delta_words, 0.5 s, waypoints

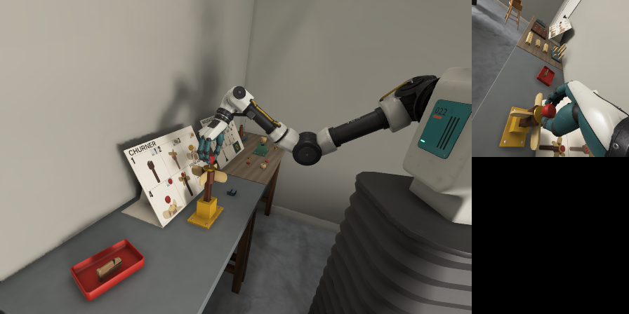R -57 312 717, -2 100 -4, -62 -4 -78, 24, tips 15 27 124, 23 66 125, 6 67 125, -10 43 56, -22 42 50. Base. Camera 563, 4 38 92, 99 -11 0

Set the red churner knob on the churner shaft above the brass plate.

R left 1 down 5 close 14t502516495i499491498m499493497r500499500l500500500 B500500500
